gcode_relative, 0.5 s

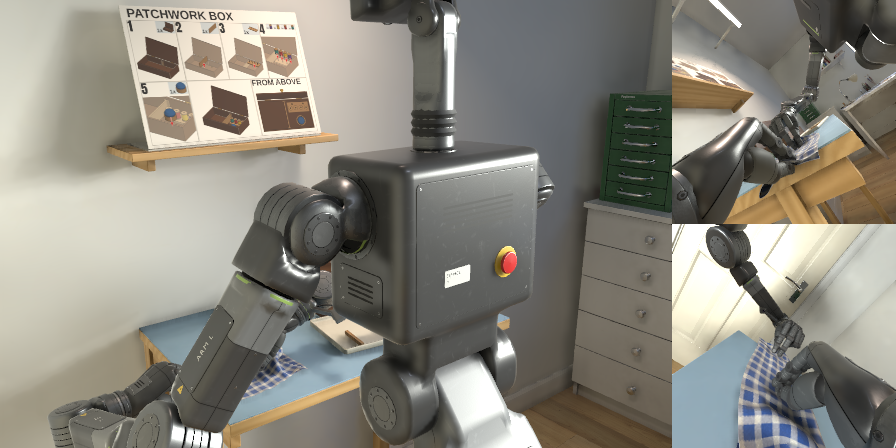R 345 145 16, 0 47 -88, 0 88 47, 0, tips 15 43 123, 24 48 125, 6 49 125, -10 43 56, -22 42 51. L 333 260 10, 8 -82 -57, -6 56 -82, 0, tips 14 -37 126, 24 -49 125, 8 -51 126, -10 -40 61, -21 -39 55. Base. Camera -631 630 604, 79 -56 -26, -59 -81 -2

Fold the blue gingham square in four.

T2 G91 G1 X0.1 Y-3.2 Z19.9 A6.0 B0.1 C-0.1 S0.0
T2 M100 (ring) 0.1 -0.8 -1.8
T2 M100 (little) -0.9 -1.1 -2.6
